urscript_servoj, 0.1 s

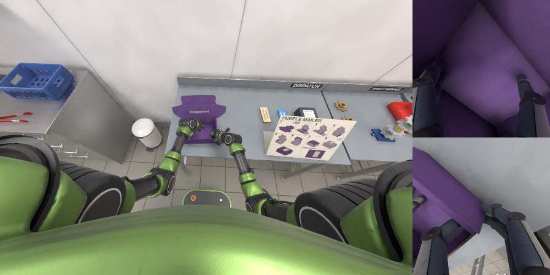R joints -16 -3 90 35 -44 128, 508 -42 36, 19 11 -98, -61 -76 -21, 17, tips 0 -28 144, 12 7 145, -12 5 145. L joints -10 9 76 22 -50 134, 571 112 17, 7 9 -99, 70 -71 -1, 126, tips 0 75 146, 12 -74 147, -12 -74 147. Torso joints 731. Base. Camera 93 3 916, 44 3 -90, 7 -100 0
servoj([-0.2867, -0.0561, 1.5690, 0.6032, -0.7725, 2.2390]) # right
rq_move(221) # right
set_thumb([0.000, -0.028, 0.144]) # right
set_index([0.012, 0.007, 0.145]) # right
set_middle([-0.012, 0.005, 0.145]) # right
servoj([-0.1812, 0.1521, 1.3283, 0.3897, -0.8808, 2.3324]) # left
rq_move(0) # left
set_thumb([0.000, 0.075, 0.146]) # left
set_index([0.012, -0.074, 0.147]) # left
set_middle([-0.012, -0.074, 0.147]) # left
set_torso([0.731])
set_base([0.000, 0.000, 0.0000])

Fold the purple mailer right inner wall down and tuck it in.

servoj([-0.2014, -0.0581, 1.5341, 0.8616, -0.7838, 2.0858]) # right
rq_move(254) # right
set_thumb([0.000, -0.008, 0.138]) # right
set_index([0.012, -0.012, 0.135]) # right
set_middle([-0.012, -0.009, 0.137]) # right
servoj([-0.1803, 0.1479, 1.3071, 0.4029, -0.8601, 2.3165]) # left
rq_move(18) # left
set_thumb([0.000, 0.072, 0.147]) # left
set_middle([-0.012, -0.065, 0.150]) # left
